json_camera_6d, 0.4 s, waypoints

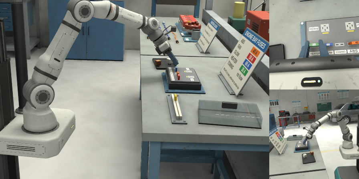R 204 -140 1928, 59 76 28, 0 35 -94, 26. Base. Camera 607, 3 -94 -34
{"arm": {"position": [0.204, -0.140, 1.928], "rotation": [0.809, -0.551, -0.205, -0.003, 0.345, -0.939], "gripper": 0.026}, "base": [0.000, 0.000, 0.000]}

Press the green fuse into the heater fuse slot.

{"arm": {"position": [0.205, -0.130, 1.931], "rotation": [0.809, -0.551, -0.205, -0.003, 0.345, -0.939], "gripper": 0.000}, "base": [0.000, 0.000, 0.000]}
